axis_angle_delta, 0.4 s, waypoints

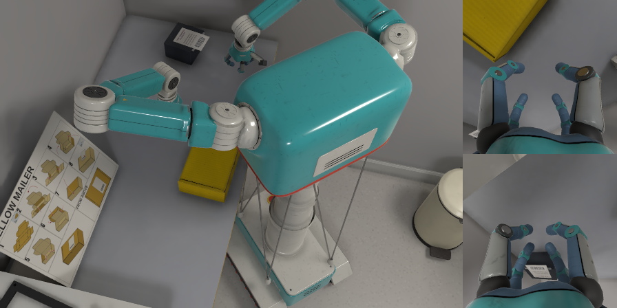R 434 -8 910, 22 -5 -97, 38 92 4, 32, tips 0 -24 122, 22 0 122, 0 22 122, -22 0 122. L 323 310 928, 0 -1 -100, -70 71 -1, 67, tips 0 40 123, 40 0 123, 0 -40 123, -40 0 123. Base. Camera -578 630 2283, 44 -27 -86, -50 -87 2

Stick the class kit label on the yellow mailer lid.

right position: 2.0 0.2 -0.2; rotation: -0.13 -0.60 0.79 17.3; gripper: 3.7; thumb: 0.0 -0.2 0.1; index: 0.4 0.0 0.1; middle: 0.0 0.3 0.1; ring: -0.3 0.0 0.1
left position: 0.0 0.1 0.0; gripper: 6.7; thumb: 0.0 0.0 0.0; index: 0.1 0.0 0.0; middle: 0.0 -0.1 0.0; ring: 0.0 0.0 0.0
base: 0.0 0.0 0.1
